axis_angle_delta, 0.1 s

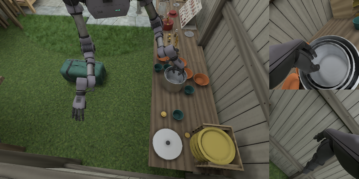R 629 -298 969, 37 -19 -91, 92 -5 39, 96, tips 15 -12 123, 26 106 124, 5 106 125, -16 106 122, -40 102 103. L 381 489 958, 8 -2 -100, -55 -83 -3, 26, tips 15 -26 124, 22 -67 125, 5 -67 125, -11 -40 66, -27 -38 59. Base. Camera 1019 31 1867, -50 7 -86, 16 99 -2

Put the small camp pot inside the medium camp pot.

right position: -0.2 0.0 -0.2; rotation: 0.15 0.99 0.02 0.2; thumb: 0.0 0.0 0.0; index: 0.0 0.0 0.0; middle: 0.0 0.0 0.0; ring: 0.0 0.0 0.0; little: 0.0 0.0 0.0
left position: -0.1 0.0 -0.1; rotation: 0.47 0.86 0.21 0.1; gripper: 2.6; thumb: 0.0 0.0 0.0; index: 0.0 -0.1 0.0; middle: 0.0 -0.1 0.1; ring: 0.0 0.0 0.0; little: 0.0 -0.1 0.0
base: 0.0 0.0 0.0
